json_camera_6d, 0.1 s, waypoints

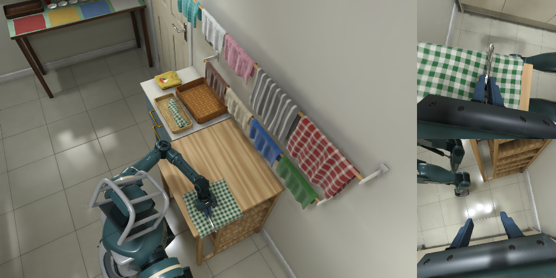R 169 723 1229, -20 30 93, 88 -37 31, 60. L 0 407 1537, 16 84 52, -90 34 -27, 9. Base. Camera 1510, 3 -59 -81
{"right": {"position": [0.169, 0.723, 1.229], "rotation": [-0.435, -0.879, 0.194, 0.878, -0.366, 0.310], "gripper": 0.060}, "left": {"position": [0.000, 0.407, 1.537], "rotation": [0.403, 0.426, -0.810, -0.902, 0.338, -0.271], "gripper": 0.009}, "base": [0.000, 0.000, 0.000]}

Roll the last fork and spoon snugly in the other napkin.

{"right": {"position": [0.169, 0.722, 1.229], "rotation": [-0.437, -0.874, 0.211, 0.878, -0.364, 0.312], "gripper": 0.060}, "left": {"position": [-0.001, 0.405, 1.537], "rotation": [0.407, 0.424, -0.809, -0.899, 0.343, -0.272], "gripper": 0.016}, "base": [0.000, 0.001, 0.000]}
